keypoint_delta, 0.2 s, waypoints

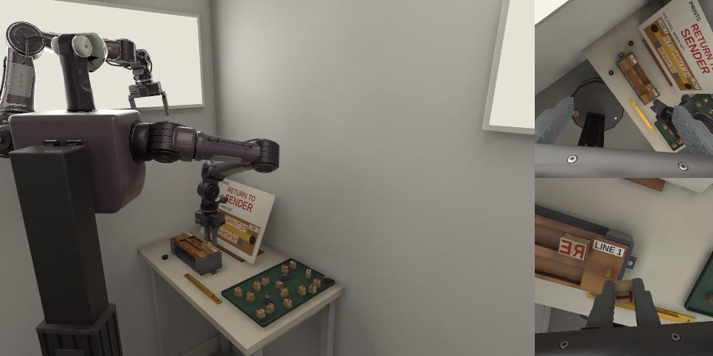R -226 605 1225, 0 100 -1, 90 0 -44, 19. L -456 126 1365, 10 99 12, 99 -10 3, 110. Base. Camera 738, 0 28 96, 100 1 0

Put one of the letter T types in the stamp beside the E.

R484500525504500488494500515 L500500500
